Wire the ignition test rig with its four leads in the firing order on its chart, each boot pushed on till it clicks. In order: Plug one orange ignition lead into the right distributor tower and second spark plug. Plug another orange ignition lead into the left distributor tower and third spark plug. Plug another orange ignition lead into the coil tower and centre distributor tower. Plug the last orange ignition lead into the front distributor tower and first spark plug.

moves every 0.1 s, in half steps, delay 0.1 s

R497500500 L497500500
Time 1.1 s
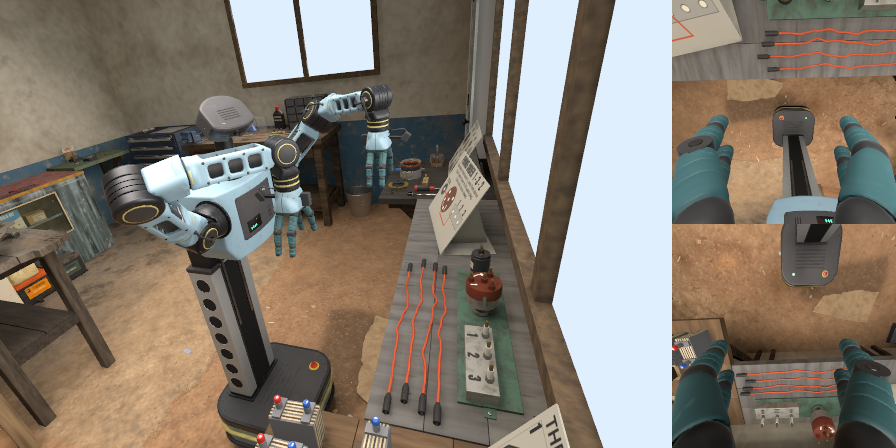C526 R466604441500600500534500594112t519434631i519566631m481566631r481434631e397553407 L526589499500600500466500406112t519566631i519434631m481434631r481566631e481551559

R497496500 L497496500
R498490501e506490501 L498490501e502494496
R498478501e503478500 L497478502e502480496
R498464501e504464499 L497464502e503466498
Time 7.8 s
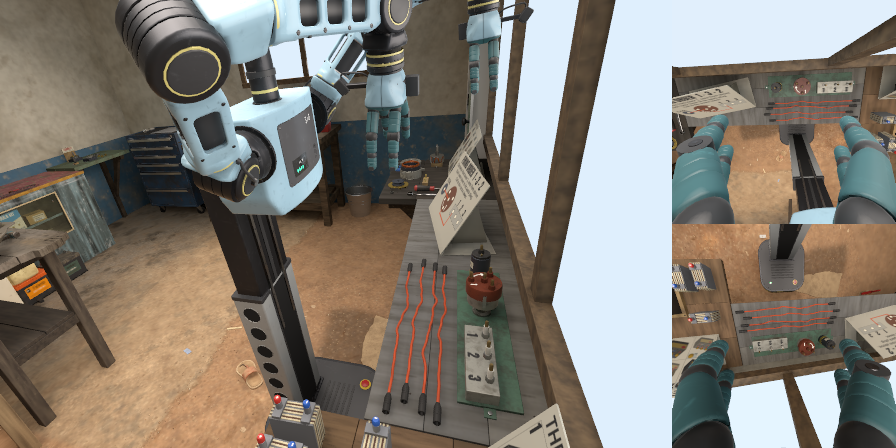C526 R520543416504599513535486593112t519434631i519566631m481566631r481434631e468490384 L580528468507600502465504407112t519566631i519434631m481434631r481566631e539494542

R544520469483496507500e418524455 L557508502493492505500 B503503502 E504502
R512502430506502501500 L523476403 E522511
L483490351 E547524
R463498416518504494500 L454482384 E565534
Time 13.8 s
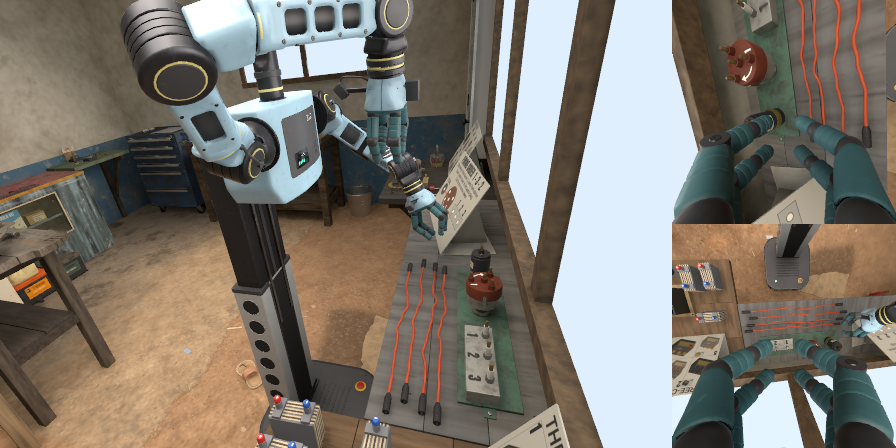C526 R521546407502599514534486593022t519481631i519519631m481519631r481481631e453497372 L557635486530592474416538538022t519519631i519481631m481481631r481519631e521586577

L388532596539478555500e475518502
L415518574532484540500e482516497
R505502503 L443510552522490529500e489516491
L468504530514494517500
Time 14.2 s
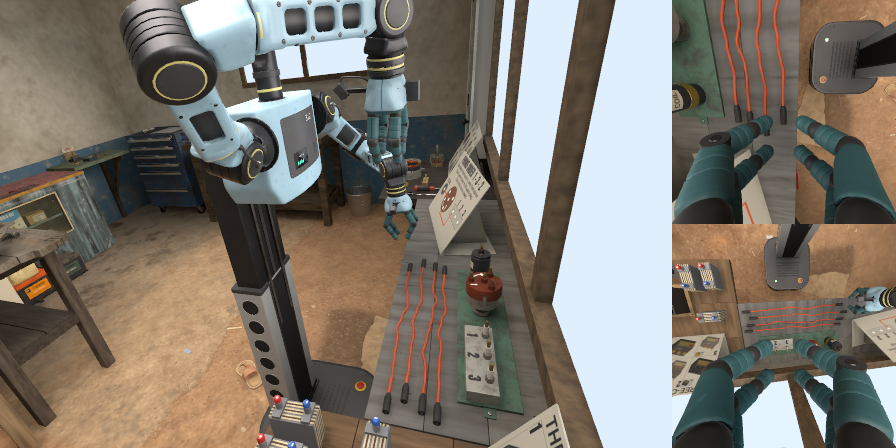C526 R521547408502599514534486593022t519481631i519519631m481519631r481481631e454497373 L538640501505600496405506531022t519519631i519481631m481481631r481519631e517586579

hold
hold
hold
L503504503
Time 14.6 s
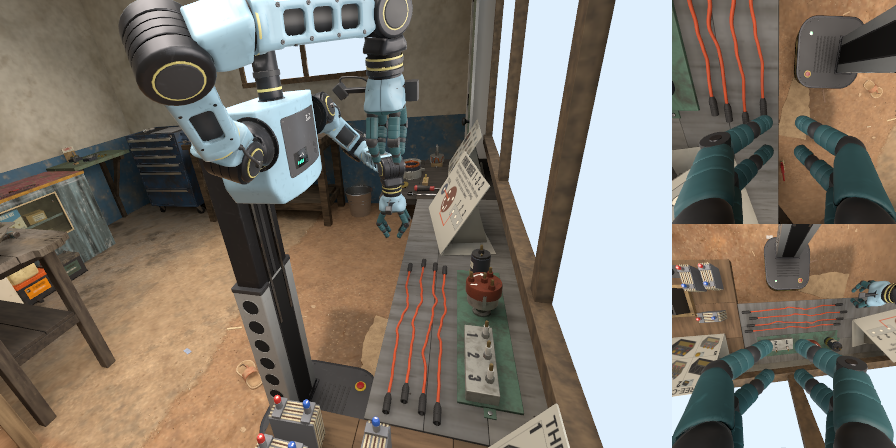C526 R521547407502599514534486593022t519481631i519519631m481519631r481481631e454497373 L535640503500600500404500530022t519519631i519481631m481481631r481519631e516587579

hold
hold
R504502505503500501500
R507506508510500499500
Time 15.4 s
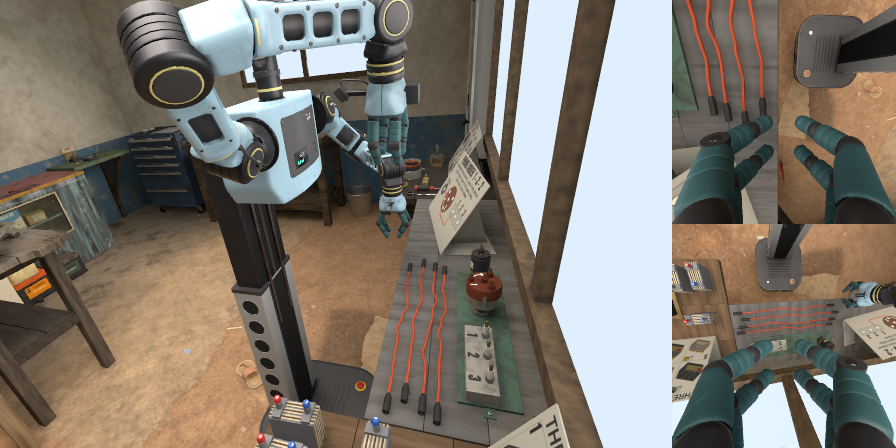C526 R523548410506596526535474590022t519481631i519519631m481519631r481481631e451499371 L535640503500600500404500530022t519519631i519481631m481481631r481519631e516587579

R555494552583526464500e433560457
R572478546594538459500e428572454
R589464528603552454500e428584452 L503504501
R604456497607570453500e428596452 L503504501
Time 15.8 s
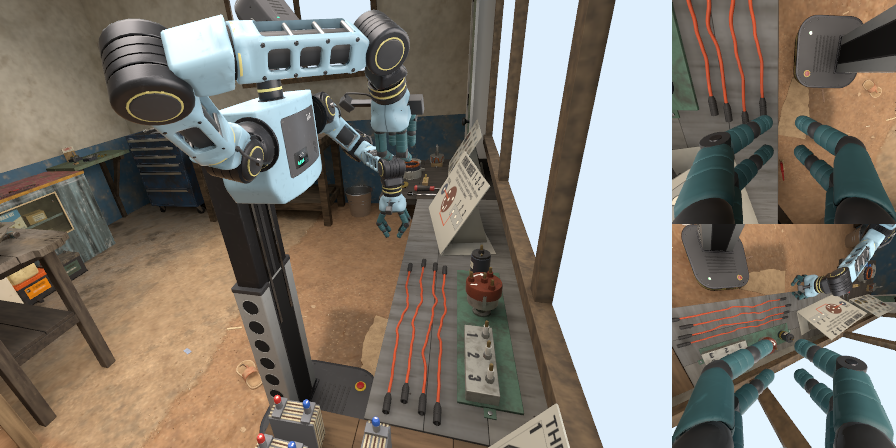C526 R531546419528574561537433564022t519481631i519519631m481519631r481481631e445505366 L535640503500600500404500530022t519519631i519481631m481481631r481519631e516587579

R617464460606588457500e434606452
R619488421602604471500e441618454
R614530391596616490500e455630458
R594594375583622517500
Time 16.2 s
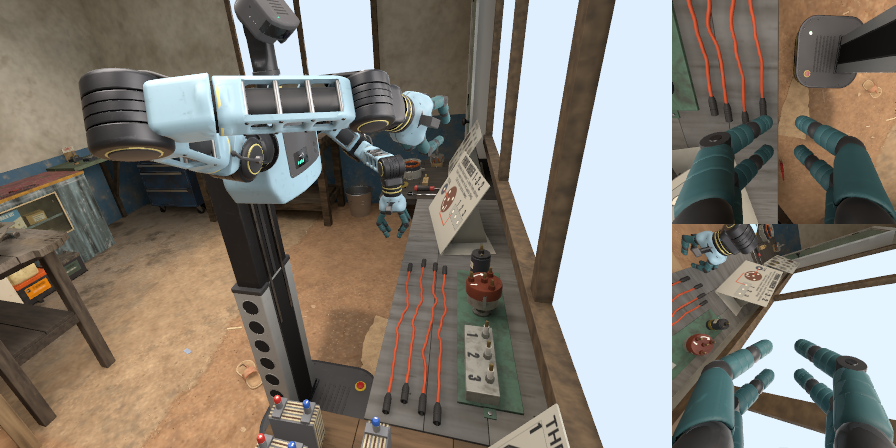C526 R548540413570525567533406500022t519481631i519519631m481519631r481481631e439519360 L535640503500600500404500529022t519519631i519481631m481481631r481519631e516587579

R560658381566616541500
R518732381563620570500e468652485
R480782418537596587500e475668495
R449812439506572601500e492656501 Le503516484
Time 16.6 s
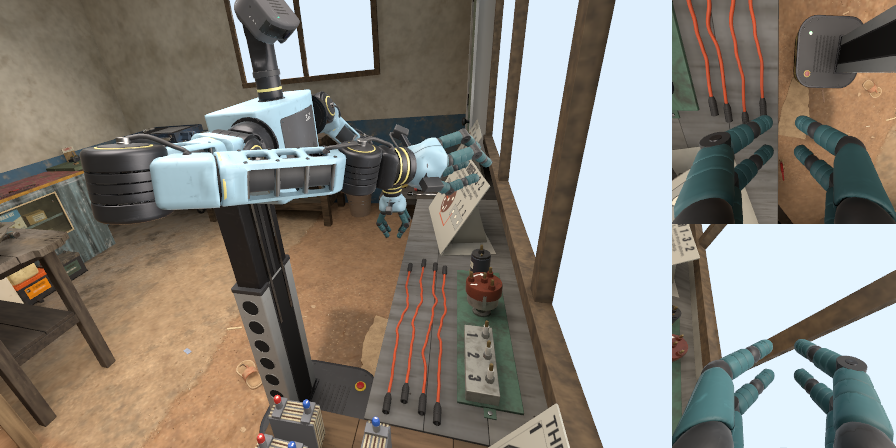C526 R555563391595524521532424444022t519481631i519519631m481519631r481481631e434541356 L535640503500600500404500529022t519519631i519481631m481481631r481519631e516587579

R422810467475534616500e517618507
R389792477459506625500
R356762490461484626500
R337718511470468621500
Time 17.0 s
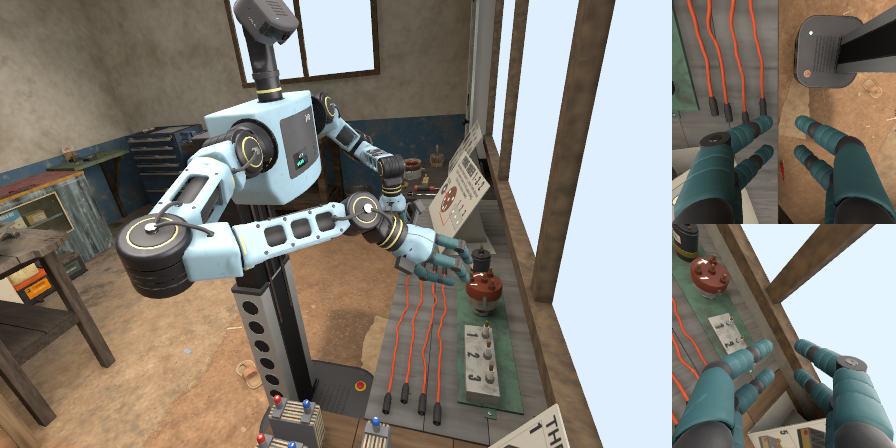C526 R541611383567574497558444441022t519481631i519519631m481519631r481481631e438562358 L535640503500600500404500529022t519519631i519481631m481481631r481519631e516587579

R338666526483460609500e501532510
R355622533494458592500e499530511
R382586532501462573500e495524510
R416556527503470554500
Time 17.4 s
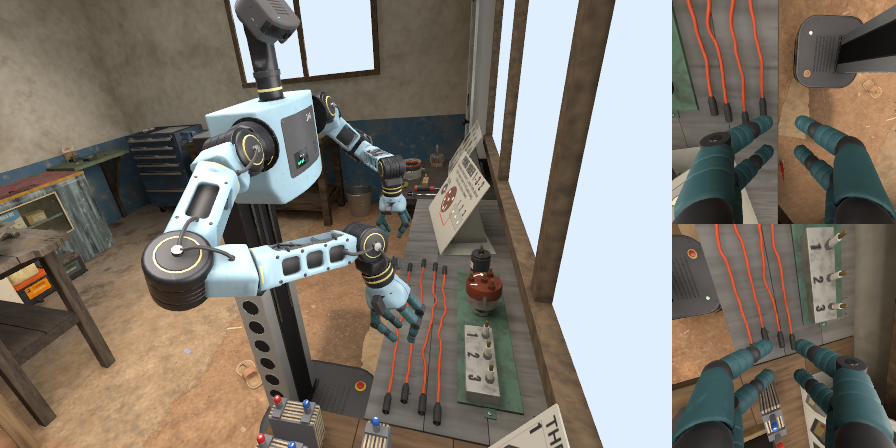C526 R516638387519598497590481460022t519481631i519519631m481519631r481481631e439569361 L535640503500600500404500530022t519519631i519481631m481481631r481519631e516587579

R449534519503482535500
hold
hold
hold
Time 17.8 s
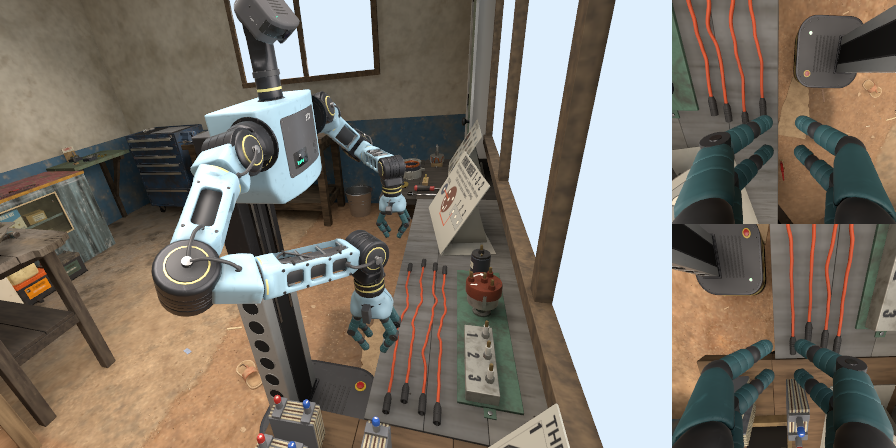C526 R506643389501600500595499470022t519481631i519519631m481519631r481481631e440572362 L535640503500600500404500530022t519519631i519481631m481481631r481519631e516587579

hold
R506510498 L508512498
R509520495 L515524493
R513538489 L529544484500502500500
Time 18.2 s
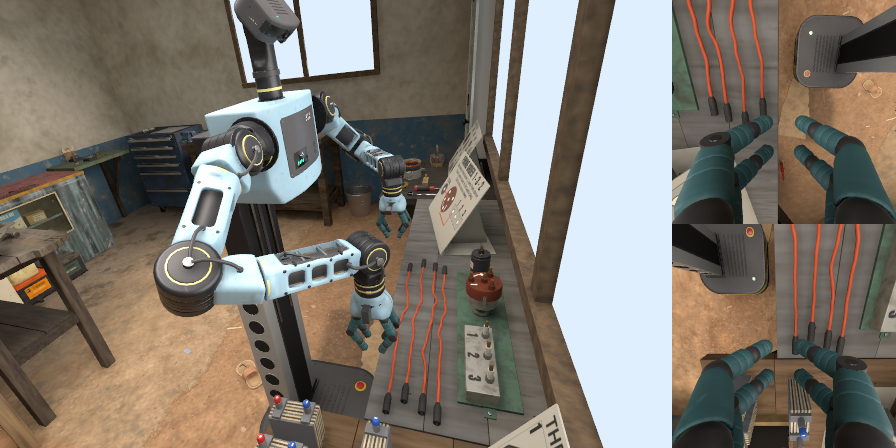C526 R506643389500600500595500470022t519481631i519519631m481519631r481481631e441572362 L535641503500600500404500529022t519519631i519481631m481481631r481519631e516587578

R518556486 L539564477
R521572481 L547582470
R522582478 L549594469
R519582481 L542592474
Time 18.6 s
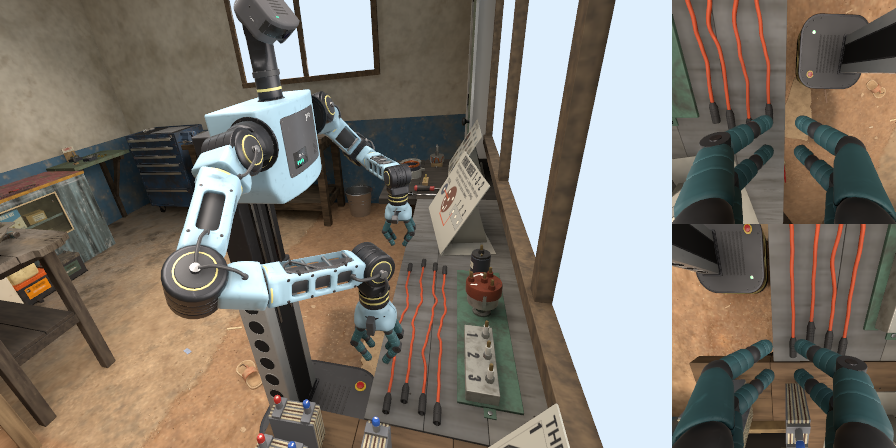C526 R509651387500600500595500470022t519481631i519519631m481519631r481481631e442577364 L541650499499600500405499530022t519519631i519481631m481481631r481519631e517592572

R515576487 L532582481
R508560493 L520564489
R506542498 L511546494
R502526499 L504528499
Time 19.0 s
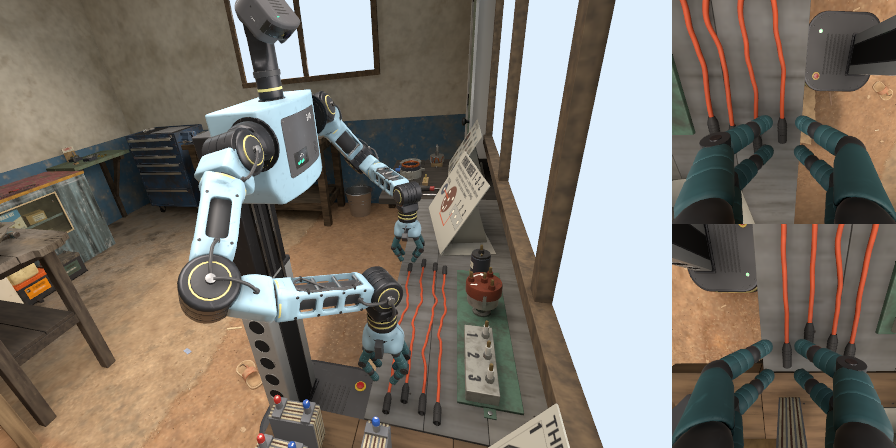C526 R511663384500600500595500470022t519481631i519519631m481519631r481481631e444582367 L545662496499600501405499530022t519519631i519481631m481481631r481519631e517596567

hold
hold
hold
hold
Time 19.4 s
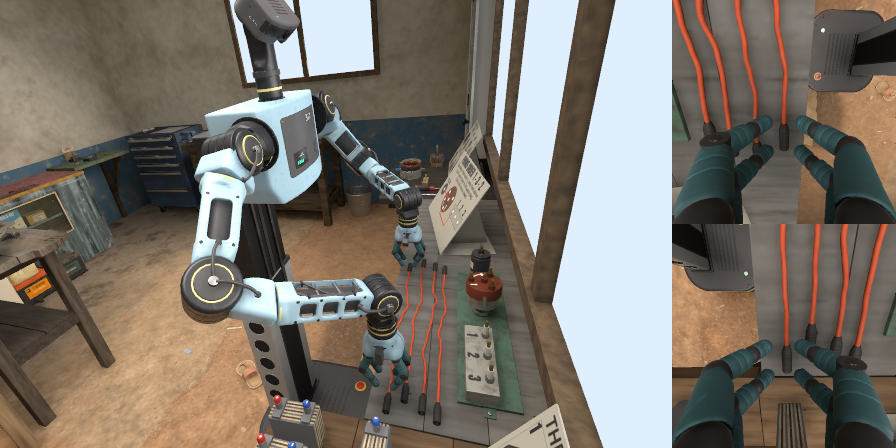C526 R510665384500600500595500470022t519481631i519519631m481519631r481481631e444582367 L545664495500600500405500530022t519519631i519481631m481481631r481519631e517596566

hold
L505504503
R506502506 L506506504
R509504508 L508506506
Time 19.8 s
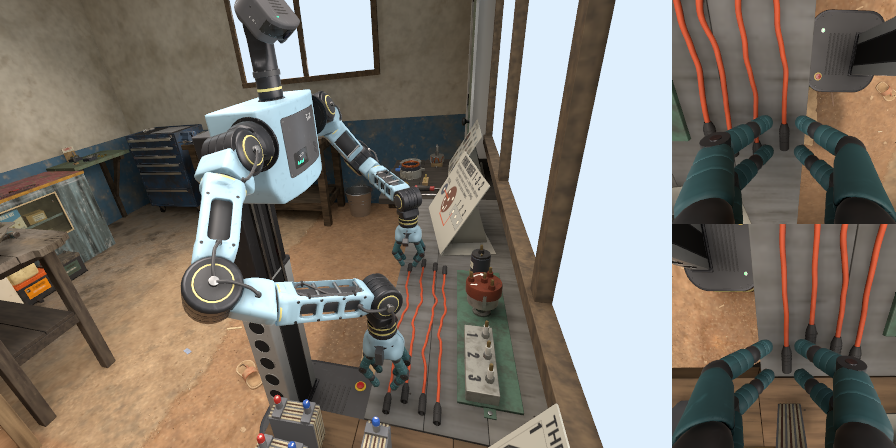C526 R510665384500600500595500470022t519481631i519519631m481519631r481481631e444582367 L546664496500600500405500530022t519519631i519481631m481481631r481519631e517596566

R509504508 L508506506
hold
hold
hold
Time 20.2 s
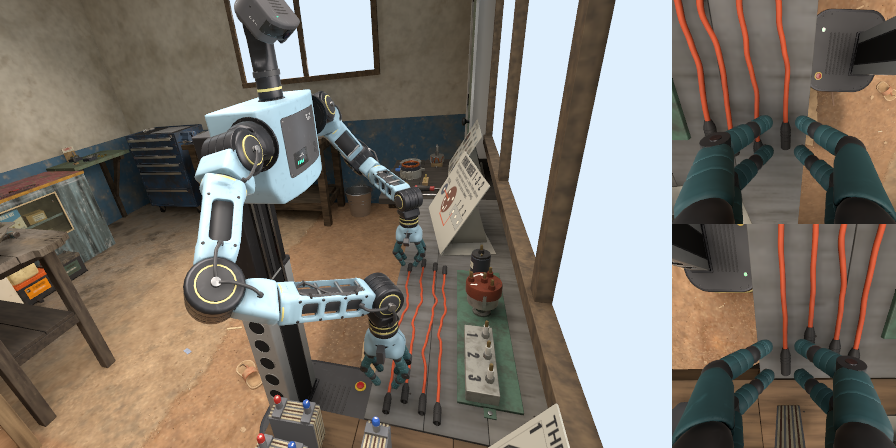C526 R511665385500600500595500470022t519481631i519519631m481519631r481481631e445583368 L546665496500600500405500530022t519519631i519481631m481481631r481519631e517596567

R503518501501498502500 L500518500
R500532500501496502500 L497534499
R500550500 L497550499500498500500
R500556500500496500500 L497558499
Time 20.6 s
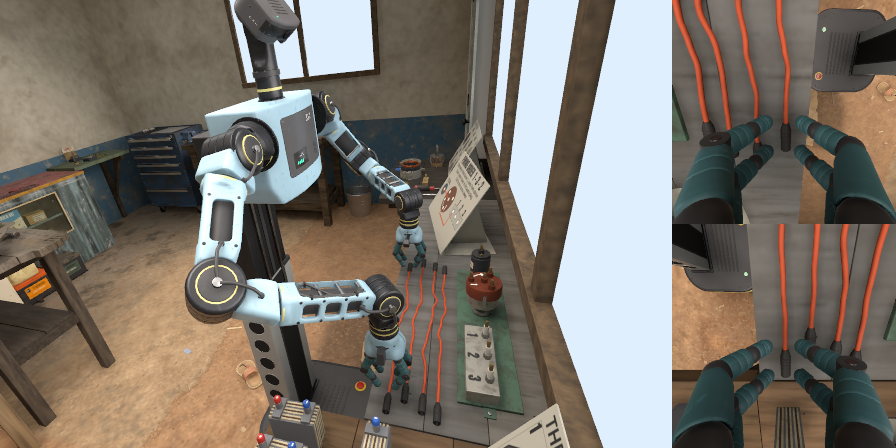C526 R511667384500600500596501471022t519481631i519519631m481519631r481481631e445584369 L546667496500600500405500530022t519519631i519481631m481481631r481519631e517597565

R500554500 L498554501
R500544500 L500544500
R503530501 L501532502
R503520501 L503522501
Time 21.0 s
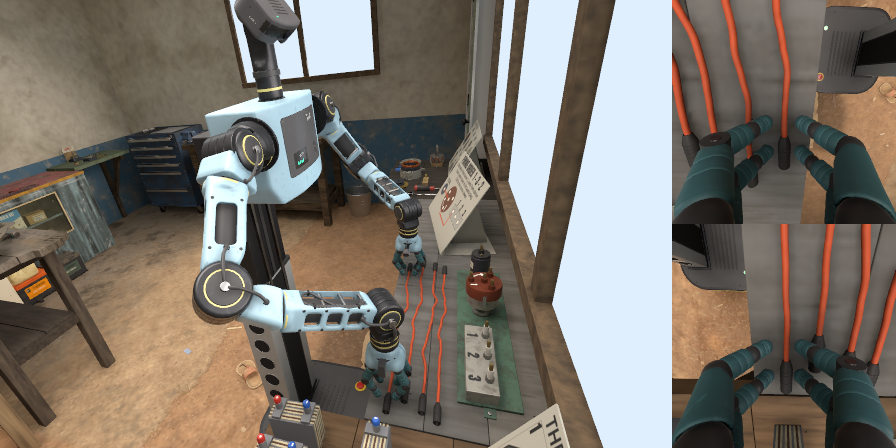C526 R511675384500600500596501472022t519481631i519519631m481519631r481481631e446587371 L546675496500600500404500529022t519519631i519481631m481481631r481519631e515598563

hold
R503508501 L503508501
hold
hold
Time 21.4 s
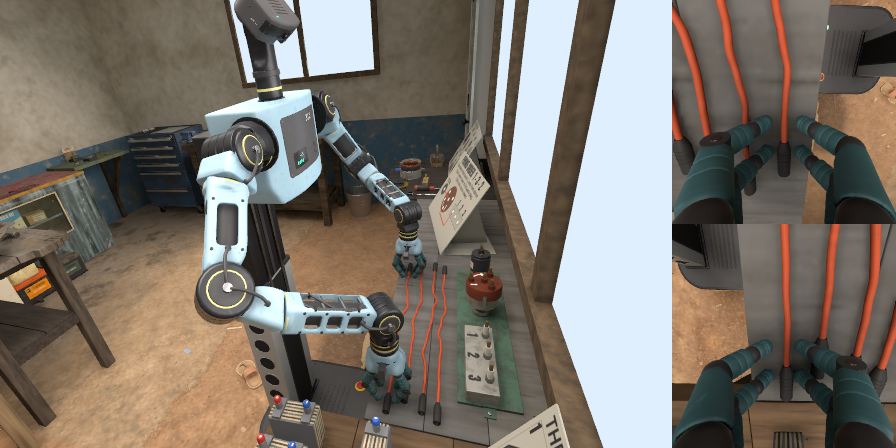C526 R511676384500600500596500472022t519481631i519519631m481519631r481481631e446588371 L546676496500600500404500529022t519519631i519481631m481481631r481519631e515599563

Rt500505500i500495500m500495500r500505500 Lt500495500i500505500m500506500r500495500
hold
Rt500505500i500495500m500495500r500505500 Lt500495500i500505500r500495500
Rt500505500i500495500m500495500r500505500 Lt500495500i500505500m500506500r500495500
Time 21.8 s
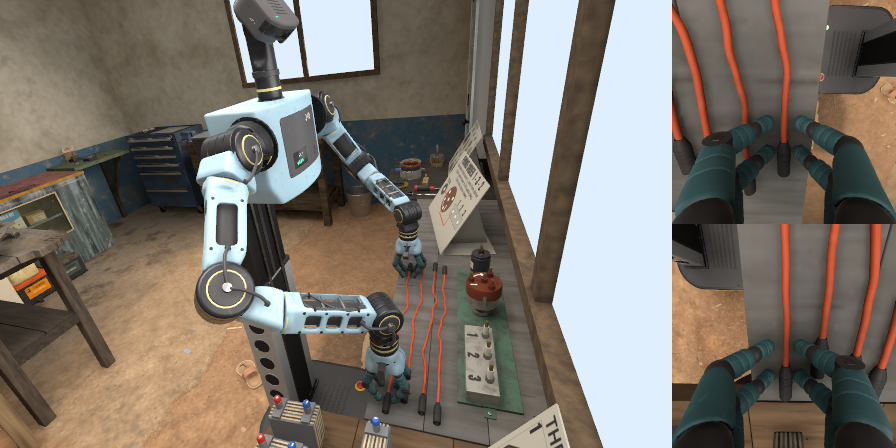C526 R511676384500600500596500472014t519485631i519515631m481516631r481484631e446588372 L545676496500600500404500529015t519516631i519484631m481484631r481516631e515599563

Rt500505500i500495500m500494500r500505500 Lt500495500i500505500m500506500r500495500
Rt500505500i500495500m500499500r500501500 Lt500495500i500505500m500501500r500499500
Rt500505500i500495500 L503508501498500501500t500495500i500505500
Rt500505500i500494500 Lt500494500i500505500
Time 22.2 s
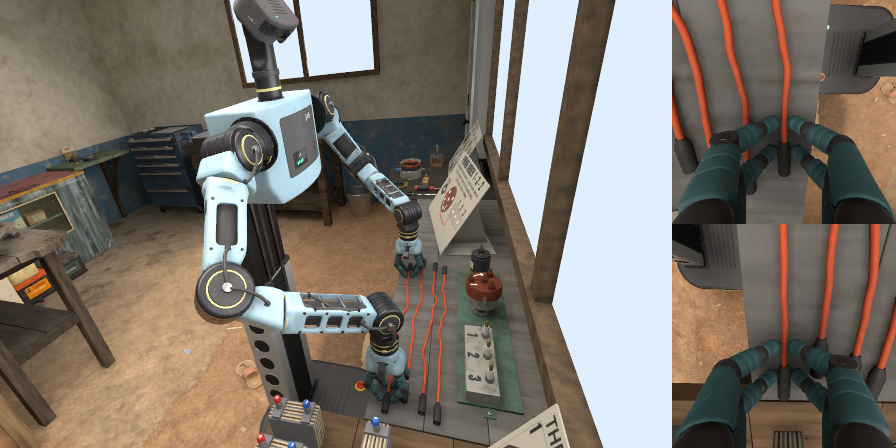C526 R511676384500600500596500472006t519490631i519511632m481515632r481485632e446588372 L546676496500600500404500529006t519511631i519489631m481486632r481515632e515599563

Rt500506499i500493499 Li500506499
Rt500505499i500495499 Lt500493499i500507499
Rt500507497i500490496m500490497r500510497 Lt500494498i500508497m500508498r500493498
Rt500512494i500482491m500483493r500517493 Lt500489495i500516493m500516494r500485494
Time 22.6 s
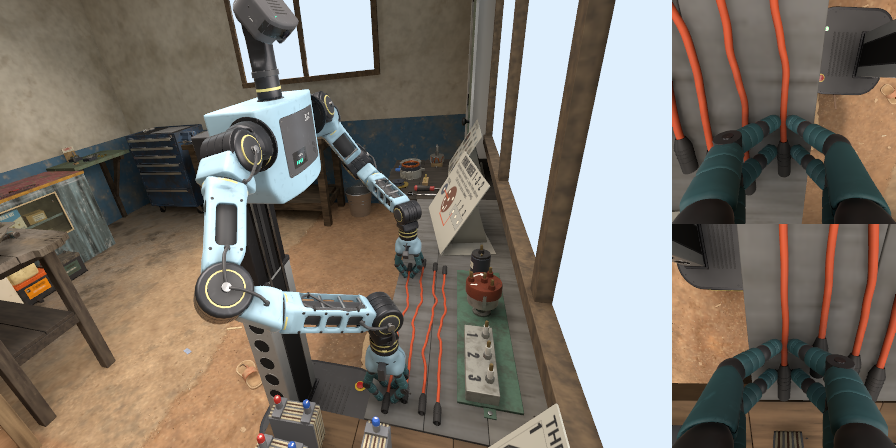C526 R511676384500600500596500472004t519491632i519511633m481515632r481485632e446588371 L545676496500600499404500529004t518509633i519489633m481485632r481515632e515599563

Rt500516492i500476488m500477490r500522490 Lt500484492i500523488m500522490r500478490
Ri500477488 Li500523488m500522490r500478490
Rm500479490
hold
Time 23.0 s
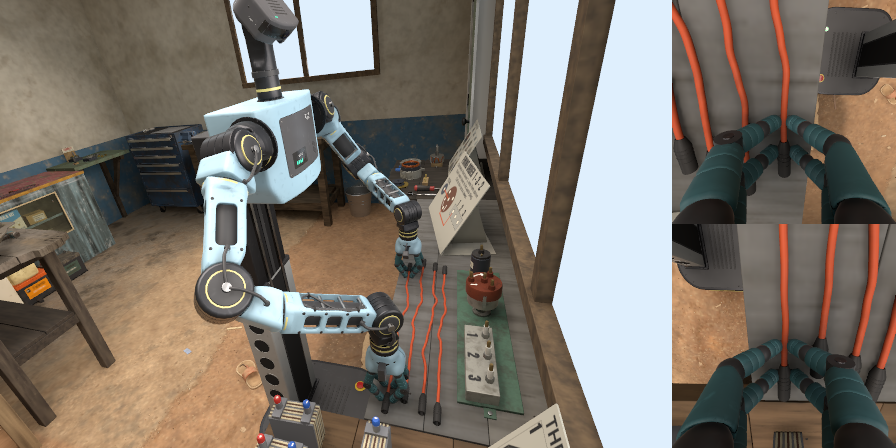C526 R511676384500600500596500472004t519491632i519511632m481513631r481487631e446588372 L545676496500600499404500529004t518510632i519490632m481487632r481513631e515599563

hold
hold
hold
hold
